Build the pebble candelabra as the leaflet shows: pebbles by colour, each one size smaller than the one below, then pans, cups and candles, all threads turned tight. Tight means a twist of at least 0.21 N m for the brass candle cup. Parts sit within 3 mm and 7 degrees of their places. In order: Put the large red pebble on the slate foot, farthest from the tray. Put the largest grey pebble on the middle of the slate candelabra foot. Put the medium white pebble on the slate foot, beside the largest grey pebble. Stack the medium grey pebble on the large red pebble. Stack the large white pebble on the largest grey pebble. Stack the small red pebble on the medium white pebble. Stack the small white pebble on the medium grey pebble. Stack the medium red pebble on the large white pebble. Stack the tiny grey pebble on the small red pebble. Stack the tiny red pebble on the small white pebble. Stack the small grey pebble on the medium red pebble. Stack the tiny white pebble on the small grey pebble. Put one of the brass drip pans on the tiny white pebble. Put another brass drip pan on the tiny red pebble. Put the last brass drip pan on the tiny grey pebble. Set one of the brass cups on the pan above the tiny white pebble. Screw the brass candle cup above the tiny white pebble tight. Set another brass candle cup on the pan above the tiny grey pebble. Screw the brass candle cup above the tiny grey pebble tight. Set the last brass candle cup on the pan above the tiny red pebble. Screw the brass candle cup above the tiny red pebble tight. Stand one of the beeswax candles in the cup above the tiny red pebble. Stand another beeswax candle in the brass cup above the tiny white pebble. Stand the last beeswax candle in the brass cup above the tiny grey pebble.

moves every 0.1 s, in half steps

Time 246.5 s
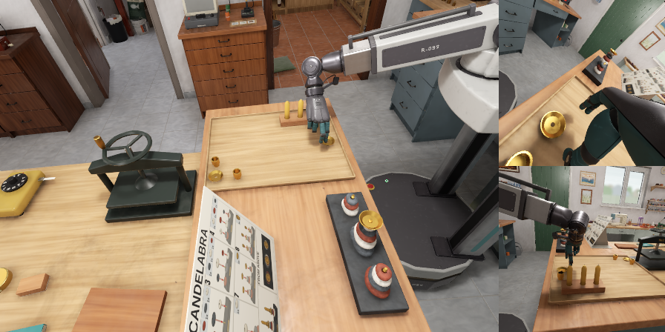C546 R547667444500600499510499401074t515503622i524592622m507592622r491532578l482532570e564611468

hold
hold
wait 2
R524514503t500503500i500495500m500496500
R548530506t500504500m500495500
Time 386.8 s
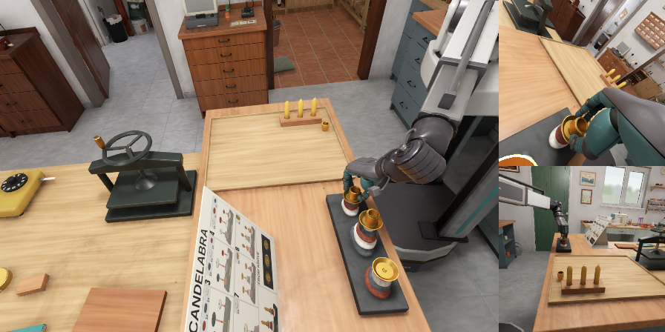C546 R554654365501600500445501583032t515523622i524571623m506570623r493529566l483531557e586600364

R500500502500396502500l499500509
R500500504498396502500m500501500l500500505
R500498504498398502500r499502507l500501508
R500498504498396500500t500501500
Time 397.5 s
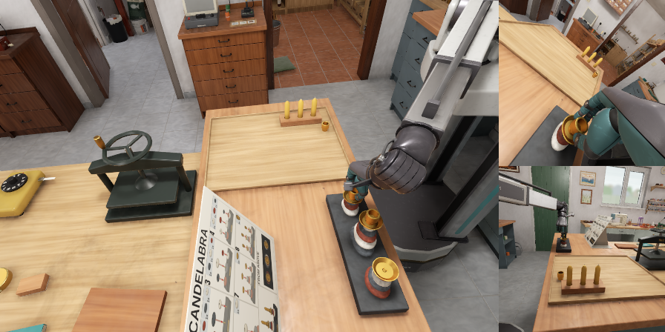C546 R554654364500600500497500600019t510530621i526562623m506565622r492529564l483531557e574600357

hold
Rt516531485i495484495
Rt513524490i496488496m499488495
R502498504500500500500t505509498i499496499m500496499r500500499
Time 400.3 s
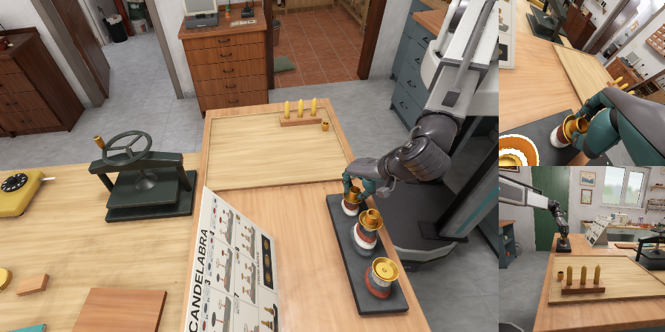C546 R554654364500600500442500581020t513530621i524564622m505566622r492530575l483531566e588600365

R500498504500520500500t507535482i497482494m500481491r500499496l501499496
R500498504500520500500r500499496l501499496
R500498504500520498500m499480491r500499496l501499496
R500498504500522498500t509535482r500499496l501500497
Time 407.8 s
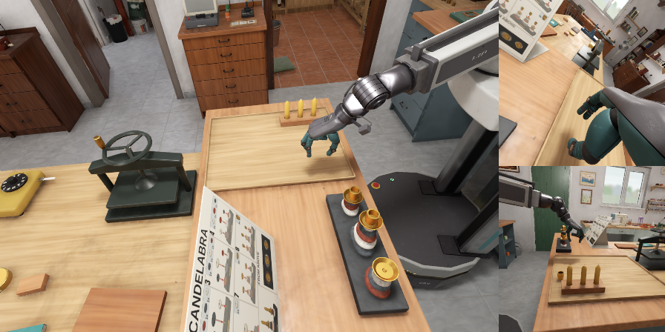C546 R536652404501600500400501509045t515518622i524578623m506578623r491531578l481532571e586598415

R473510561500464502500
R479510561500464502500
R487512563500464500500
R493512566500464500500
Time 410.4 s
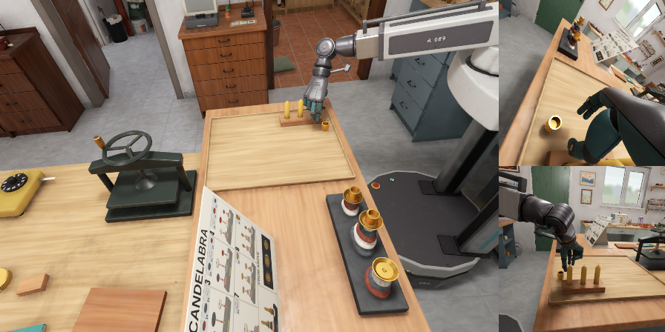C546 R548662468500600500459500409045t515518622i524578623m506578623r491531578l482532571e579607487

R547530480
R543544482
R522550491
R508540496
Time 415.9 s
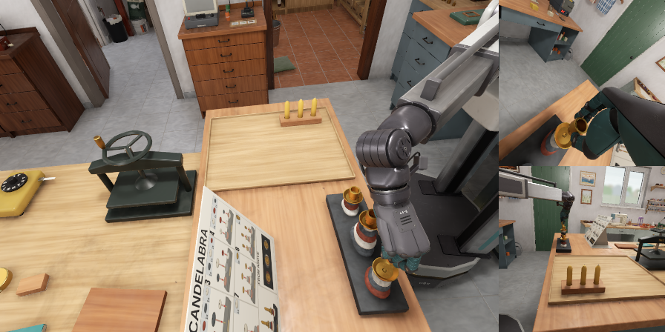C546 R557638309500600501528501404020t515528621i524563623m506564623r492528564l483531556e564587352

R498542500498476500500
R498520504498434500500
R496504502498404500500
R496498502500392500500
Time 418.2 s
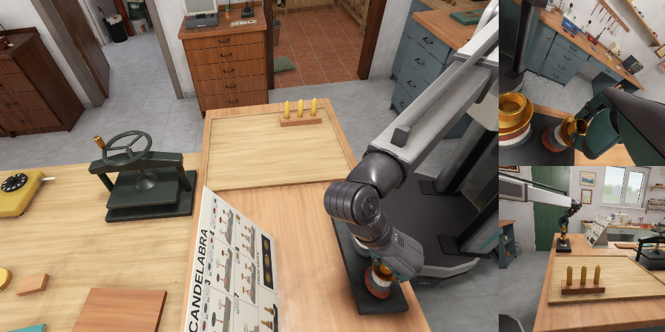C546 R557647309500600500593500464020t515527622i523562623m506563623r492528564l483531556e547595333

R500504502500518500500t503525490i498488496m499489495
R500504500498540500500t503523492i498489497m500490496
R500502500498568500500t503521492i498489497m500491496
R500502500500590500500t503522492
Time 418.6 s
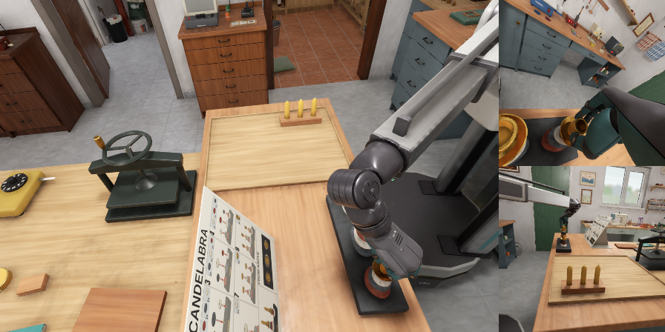C546 R557647309500600500574500433020t515527622i523563623m506563622r492528564l483531556e550595340

R500502500500600500500t502522492
R498502500498604502500t502524491
R498502500498604502500
R498502500498602500500
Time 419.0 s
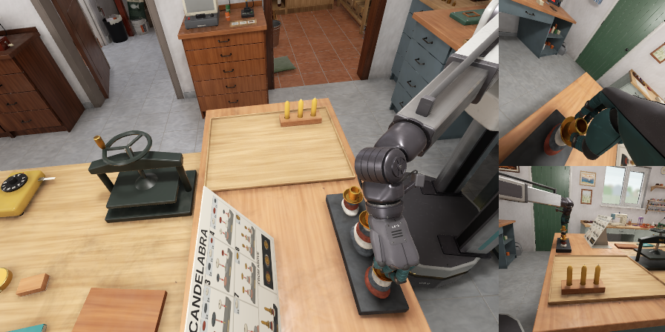C546 R556647309501600501509501400020t515527622i523563623m506563622r492528564l483531556e566595352

R498502500498602500500
R498502502500604502500i498488497m500490496
R498502502500602502500t503525491
R498502502500602502500
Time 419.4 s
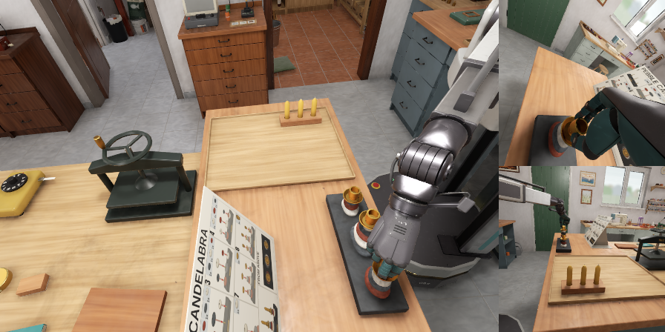C546 R556647309502600501439501421020t514528622i523563623m506563622r492528564l483531556e584594353

R498502502500602502500t504523491
R498500502500602502500
R498500502500602502500t504522492i498489497m500490496
R498502502502602502500
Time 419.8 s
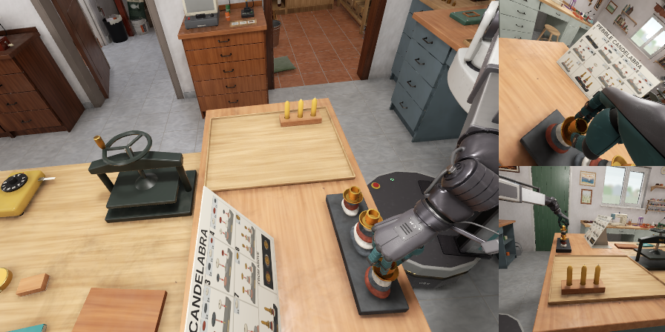C546 R556647309501600499402501483020t514528622i523563623m506563622r492528564l483531556e596594341

R498502502502604502500
R498500502502604502500
R498500502502602500500
R498500504502602500500
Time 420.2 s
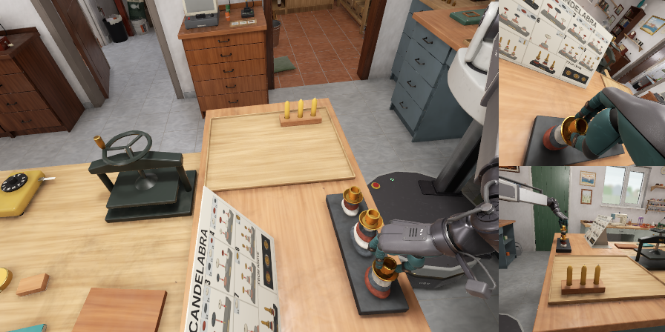C546 R556647309500600499412501547020t514528622i523563623m506563622r492528564l483531556e595595322

R498500504502602500500t503523492
R500500502502600498500
R500500502502586498500
R500500504502566498500
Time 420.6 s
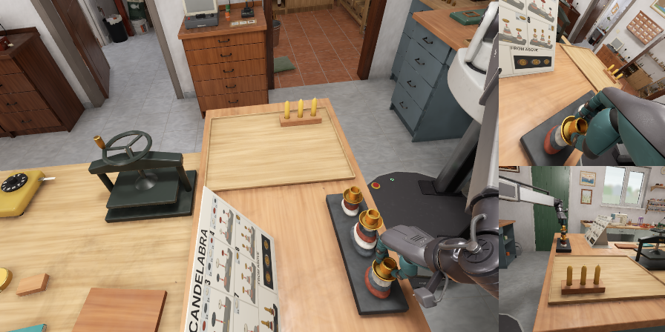C546 R556647310500600500467500594020t514528622i523563623m506563623r492528564l483531556e583595307

R498500504500536500500
hold
R500500502500502498500
hold
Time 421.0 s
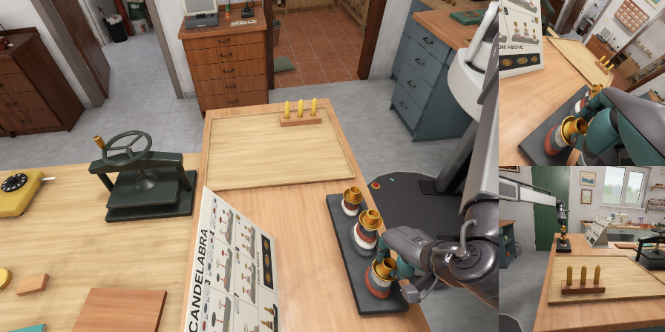C546 R556647310500600500477500597020t514528622i523563623m506563623r492528564l483531556e580595305

hold
R498500504500498500500t503517495i499491498m500493498
R498500504500496500500t501506498i500497499m500498499r500500499
R498500502500492500500t500500499i500501500m500501500r500500499
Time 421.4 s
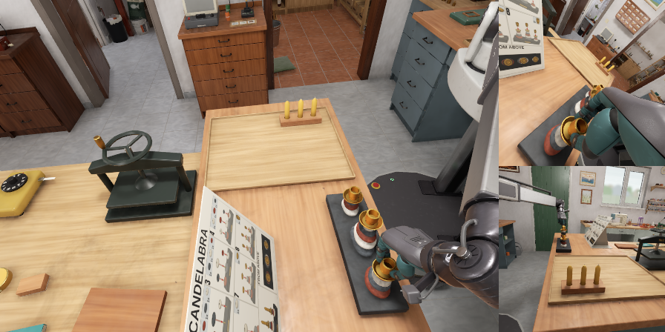C546 R556647310500600500475500597022t514527622i524563623m506564623r492528564l483531556e580595305

R498502502500484500500t499500500r499500500
R500500502500468500500t499500500i499501500m500501500r499500500
R500500504500450500500t500499500i500501500m500501500r500500499
R498500504498428500500t500498500i500503500m500503500r501500500
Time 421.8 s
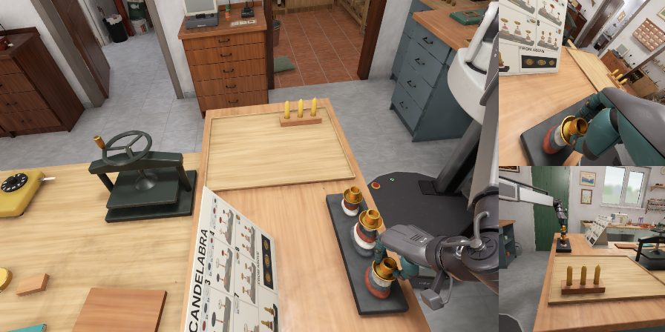C546 R556647310500600500449500586026t514525622i523566623m506566623r492528564l483531556e585595308

R498498502498410500500t500494500i500507500m500507500r500500503l500499504
R500498502500400502500t501495500i500508500m500508500r500499505l499500505
R500498502500396502500t501497500r499502508l499501509
R498498502498398502500t501500500r499501506l500501508
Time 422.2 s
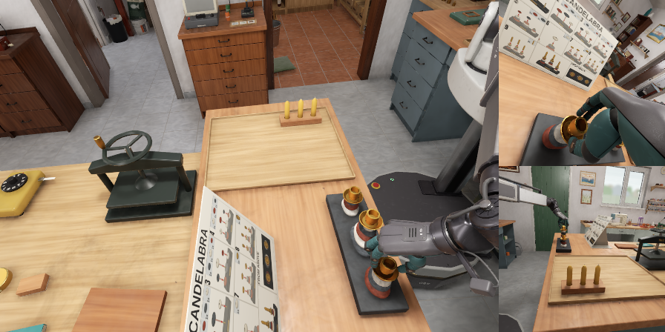C546 R556647310501600501405500530039t515520622i523574623m506574623r492529571l482531564e596595324

R498498502498398500500m501501500r499502506l500501505
R498498504498398500500r499502505
R498496502496398500500r500501502l500501502
R498496502496400500500r500501502l500501504
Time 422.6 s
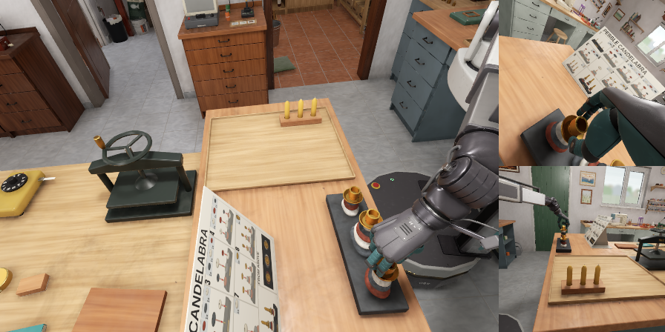C546 R556647310501600501410501457039t515521622i523574623m507574623r491531577l482532567e595595343

R496498502496400500500
R496498502496400500500l500500502
R496498502498400500500l500500501
R496496502498398500500
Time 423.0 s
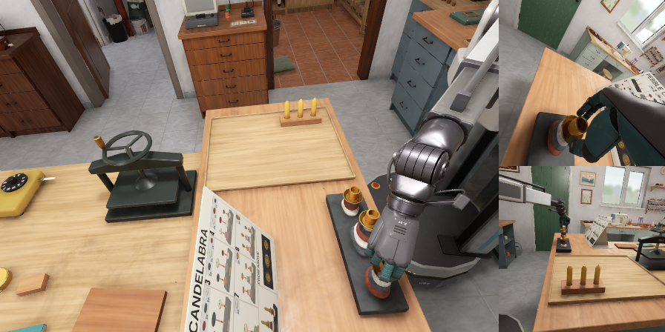C546 R556647310499600502463501407039t515521622i523574623m507574623r491531578l482532570e583595353

R496496502498398498500
R498498500498398496500
R498498500498398496500
R498496500498398496500
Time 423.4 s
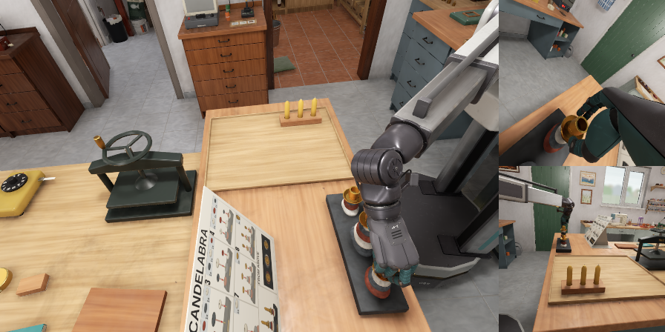C546 R556647309499600501535501406039t515521622i523574623m507574623r491531578l482532570e564595352

R498496500498400496500
R498498500500416496500
R498498502500438498500
R498496502500464498500
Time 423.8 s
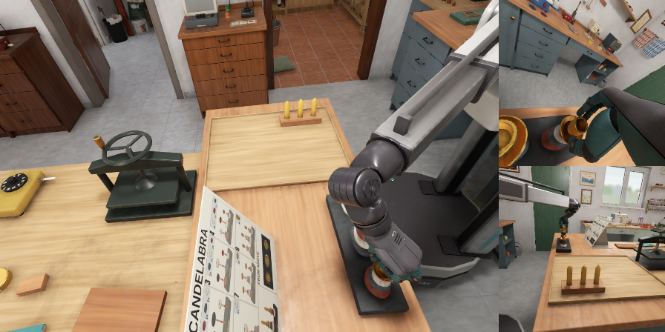C546 R556647309499600499579500439039t515521622i523574623m507574623r491531578l482532570e551595341

hold
hold
R500500502
hold
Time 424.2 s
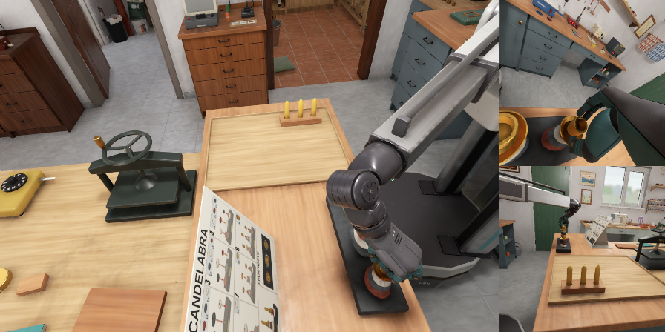C546 R556647309500600500581500441039t515521622i523574623m507574623r491531578l482532570e550595340

hold
R502498500t500503500i500496500m500496500
R504498498t500507500i500493500m500493500
Rt500510500i500490500m500490500
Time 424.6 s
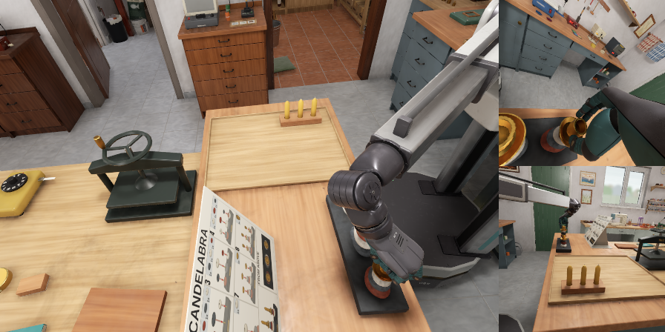C546 R557647309500600500581500441031t515523622i523569623m507569623r491531578l482532570e551595339

R500500502500502500500t500501500i500495500m500495500
R500500502500516500500t500499500i500495500m500495500
R500500502500534500500t501510497i500496499m499497498r500500498l501500500
R498498502500564500500t502525492i499489497m499491496r500499496l501499497
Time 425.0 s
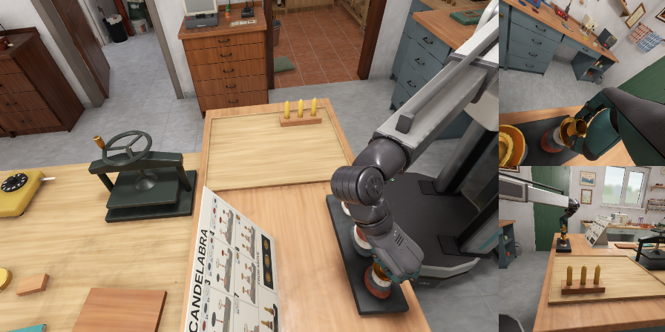C546 R557647309500600500569500427023t514525622i524563623m506563622r491531578l482532570e553595342

R498498504500592500500t505537483i498483494m499485492l501499496
R500498504498606500500t506538482i497481494m499485493r500499496l502499496
R500498504498608500500t507538481i496480493m499484492r500499496l502500496
R500498504498608502500t508537482r500499496l502500496
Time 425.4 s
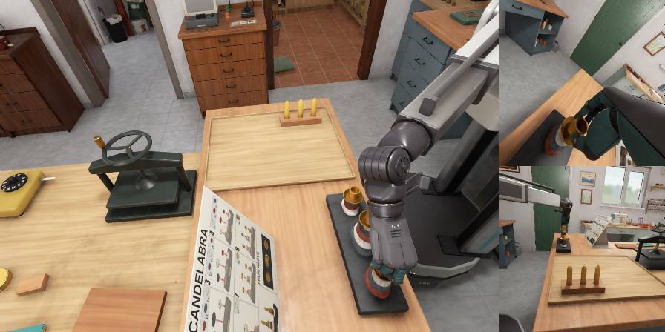C546 R556647309501600501499501400019t512528621i524562623m504562621r492530573l483531564e568595353

R500498502500608502500t508534484i497481493m501485493r500499496l501499496
R502498502500608502500t508530487i498483495m501487495r500499496l500499496
R502498502500610502500t507527489i497486496m501489496r500499496
R504498502500608502500t507522492i496489497m499491496r500499496l500500498
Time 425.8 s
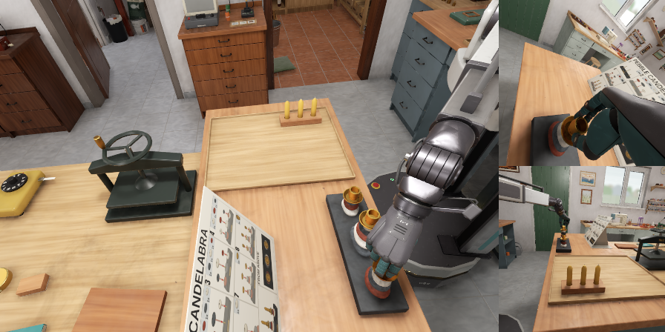C546 R556647309501600500428501430020t513528621i524563623m506563622r492529569l483530559e587595352

R504498502500608502500t507517494i497490497m500492497r500500496l500501498
R504498502500608502500t506513496i498491498m500494498r500500496
R502498500502608502500t505514496i498488497m500491497
R502498500502608500500t504517495i498485496m500489496r500500497
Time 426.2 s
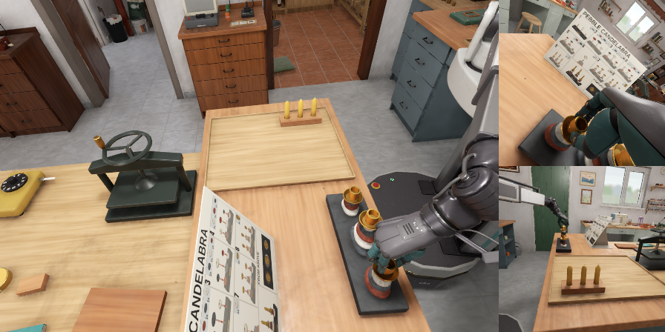C546 R556647310500600499400501502021t515529621i524565623m506564622r492528566l483531557e597595337

R502498500502608500500t504520493i498483495m500488495
R502500500502610500500t504521492m500488495
R502500498502608500500
R500498498502608498500
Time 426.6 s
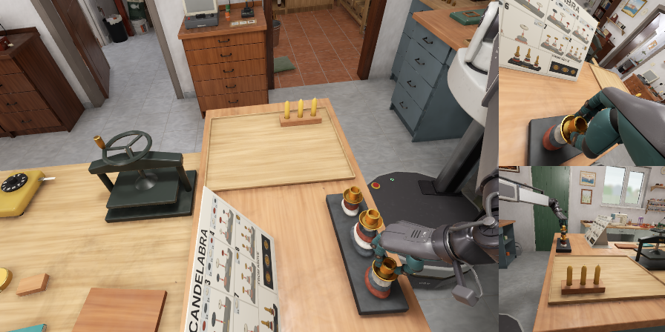C546 R557647310499600499431500572020t516529622i525564623m506563622r492528565l483531557e593595317

R500498498502604498500t504522492m499488495
R500498498502582498500i496483495
R500498500502552498500
R500498500500526498500
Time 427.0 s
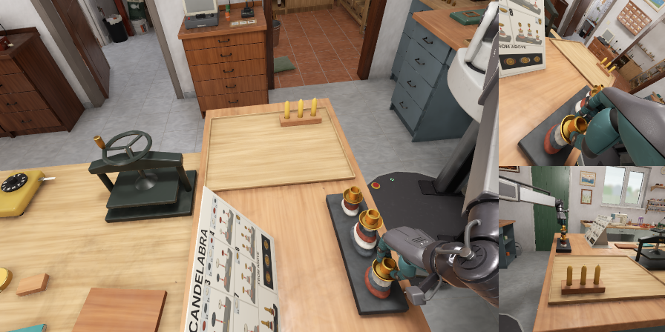C546 R557647310499600500476500597020t517529622i524565623m506563622r492528565l483531557e581595305

hold
hold
R498498500500498500500t501516495i498487497m500492497
R498498500500494500500t500506498i499496499m500497499r500500499
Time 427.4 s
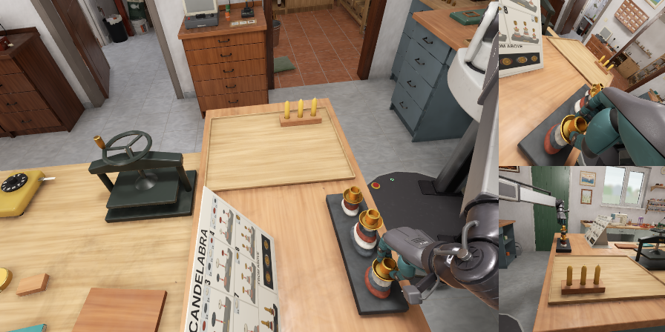C546 R557647310500600500477500597020t517529622i524565623m505563622r492528565l483531557e580595305

R500498500500490500500t500499500i500501500m500501500r500500499
R498500500500484498500r499500500
R498500502500470498500t500499500r499500500
R498498502500450500500t500499500i500499500m500500499r500500499
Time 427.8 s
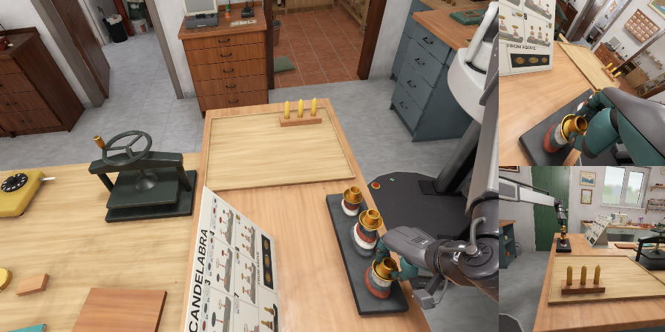C546 R557647309500600500460500592024t517527622i524568623m505565622r491528565l483531557e583595306

R498498502498426500500t500497500i500502500m500503500r500500499
R498500502498408500500t499494500i500506499m500508500r500500503l500500504
R500500502500400502500i500507499m501510500r500501505l499500505
R500498502500398502500t499496500i500504500m501506500r500501505l500500505
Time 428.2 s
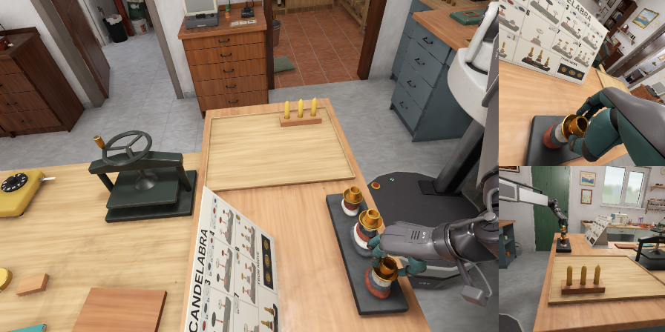C546 R557648309501600501412500547037t516522622i524574623m506574622r492529569l482531561e594595319

R500498502498400502500l500501508
R498498504498398500500r500501503l500501504
R498498504498398500500t499500500r500501503
R498498504496400500500r500501503l500501502
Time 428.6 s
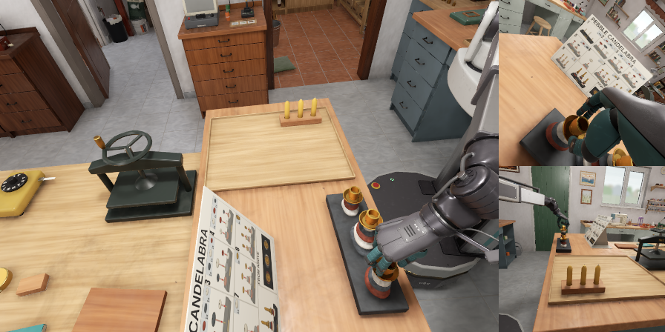C546 R557648309500600502403501474039t515521622i524574623m506575622r492530574l482532565e597595338

R498498504496400500500r500501503l500501503
R496498502498398500500r499501504l500500505
R496498502498400500500l500500504
R496498502496400498500
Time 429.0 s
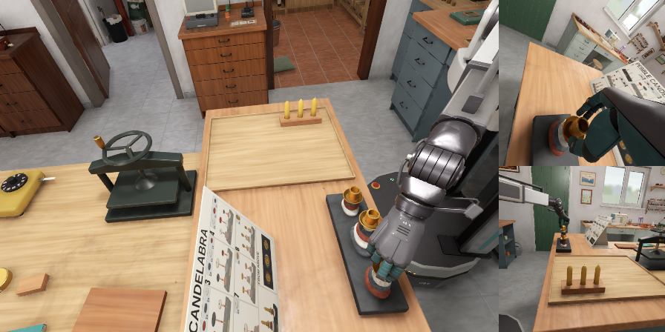C546 R557648309499600502446501416039t515521622i524574623m506575622r491531578l482532570e588595351

R498498502496398498500
R498498500498398498500
R498498500498400496500
R498498500498398496500
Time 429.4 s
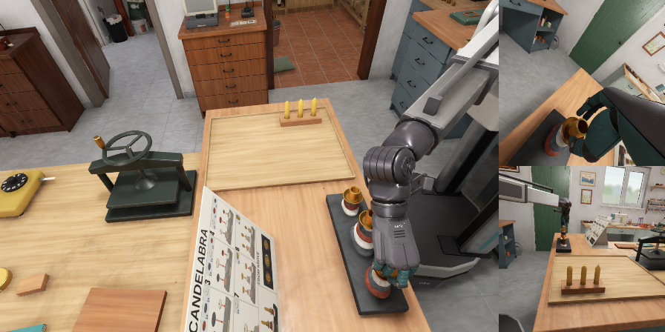C546 R557648309499600501517501401039t515521622i524574623m506575622r491531579l482532570e570595353

R498498502500398496500
R498498500500400496500
R498496500500416496500
R498496502500436496500
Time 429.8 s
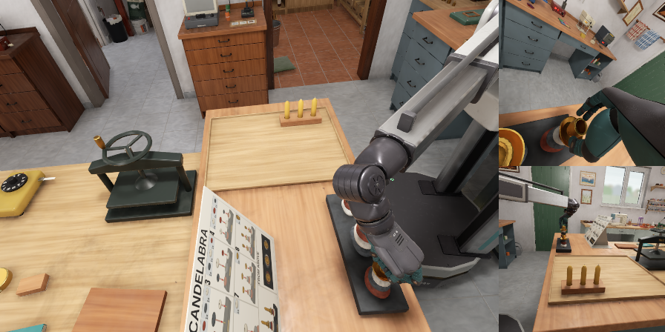C546 R557647308499600499574500433039t515521622i524574623m506575622r491531579l482532570e554595343

R500498504502464496500
R500498502
R500498502500498498500
hold
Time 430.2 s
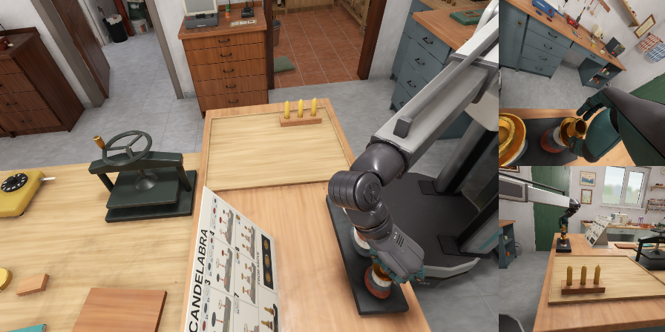C546 R557647309500600500581500441039t515521622i524574623m506575622r491531579l482532570e551595339

R498500502500500500500
Rt500502500i500496500
Rt500505500i500493500m500496501
R500498500t500508500i500492499m500492500
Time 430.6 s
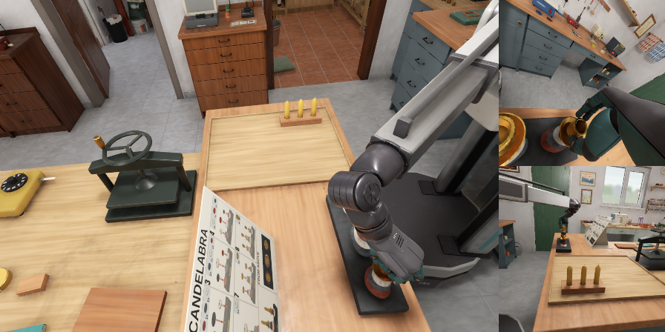C546 R557647309500600500581500441033t515523622i524569623m506572623r491531579l482532570e551595339

Ri500493499m500490500
Rt500504499i499497500m500499500r500500499
Rt501516495i499493499m500497498r501499496l501500498
Rt503529488i498487496m499491495l502499496
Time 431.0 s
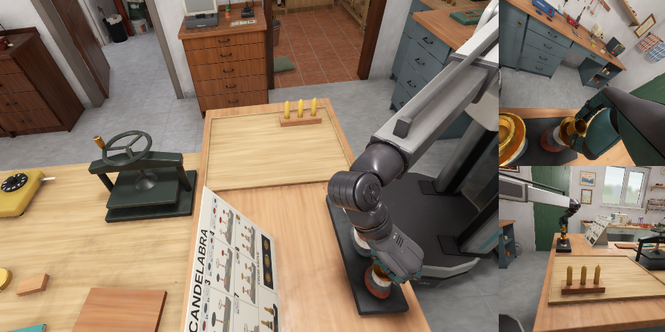C546 R557647309500600500581500441024t515525622i523563623m506566622r491531577l482532569e551595339

Rt504538482i498482494m499485493r500499496
Rt504536483r500499496l501499496
Rt505537482i497479494m500489496r500499496l501499496
R502498500500502500500r500499496l501500496
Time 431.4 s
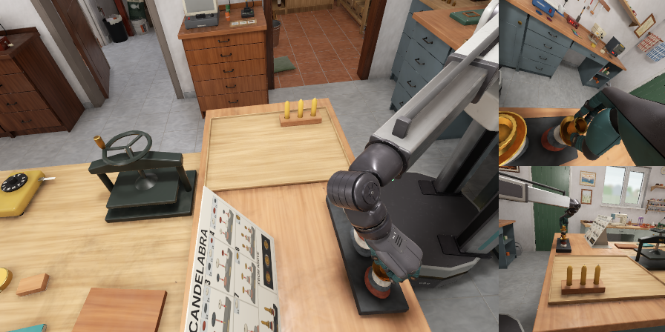C546 R557647309500600500580500441019t515527622i525562623m506561620r492530572l483531563e550595339

R502498500500516500500i496480493r500499496l501500496
R502498500500534500500t504533484i495483494m500492496r500499496l501500496
R502498500498564500500t504527489i496487496m500495498r500499496
R500498500498592500500t505524491i497489497m500497499r500499496l500500498
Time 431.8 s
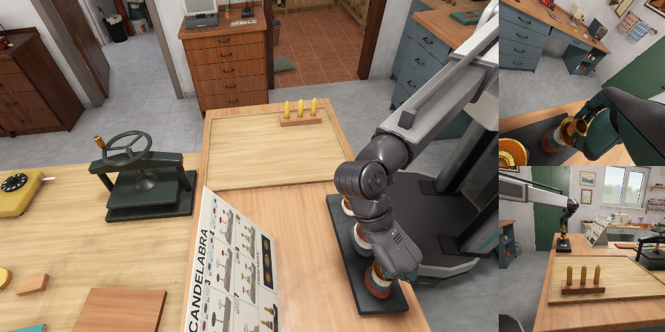C546 R557647309500600500556500417020t513527622i524562623m506562621r492528568l484530559e555595345

R500498502500606500500t505524492r500500496l500500498
R502498502500610500500t506523492i498489497
R502500502498608502500t506522492r500500497
R502498502498608502500
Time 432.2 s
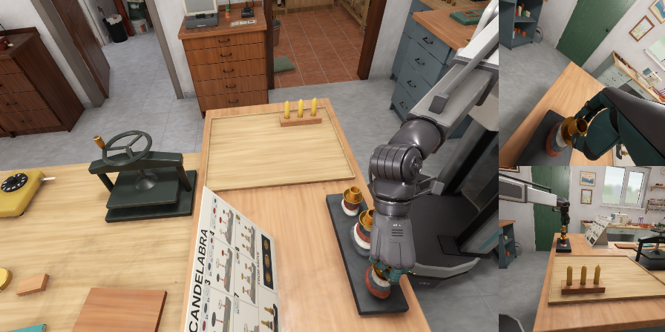C546 R556648309501600501480501402020t513527621i524563623m506563621r492528565l483531557e573595354

R502498504498608502500t507524491i498488496m500494497r500501497
R502498502500608502500t508526490i497485496m500492497
R504498502500610502500t508527489i497484495m500491496
R504498500500608502500t508527488i497482494m500489495
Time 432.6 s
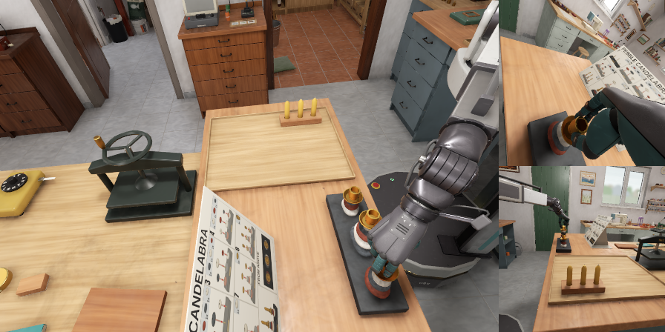C546 R556648309501600500416501445020t514529621i524564623m506564621r492529564l483531556e591595349

R504500500500608502500t507526489
R502498500500610502500t507525490m499489496
R502498500502610500500t507526489
R502498500502608500500
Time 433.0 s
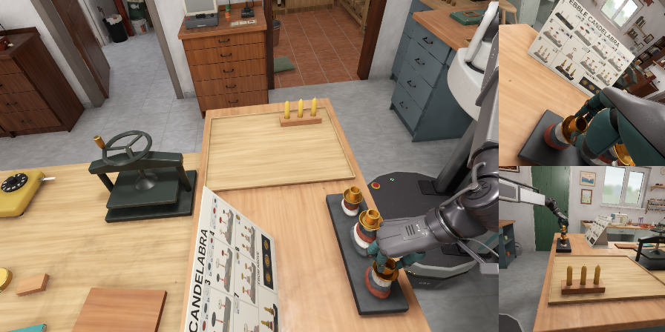C546 R557648310501600499402501522020t515529621i525565623m505564621r492529564l483531556e598595332

R502498500502610500500
R500498500502608500500
R500498500502610500500t505525490i496480494
R500498500500606498500
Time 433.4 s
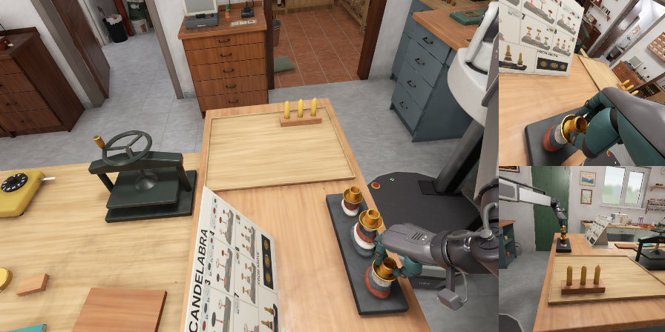C546 R557648310499600499447500585020t517529621i524565623m505563621r492529564l483531556e590595312

R500498500500580498500
R498498500502550498500t503524490i497480494m501492496
R498498500502526498500
Rt502522491i498481494
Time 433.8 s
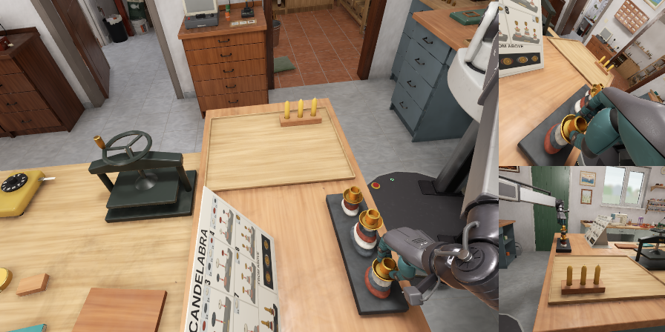C546 R557647309500600501477499597020t517529621i523566623m506563621r492529564l483531556e581595305

hold
Rt502523491
R498498502t501518493i498485496m500493497
R498498502498498500500t500506498i499495499m500498499r500500499
R498498502498496500500t500499500i499500500m500501500r500501500
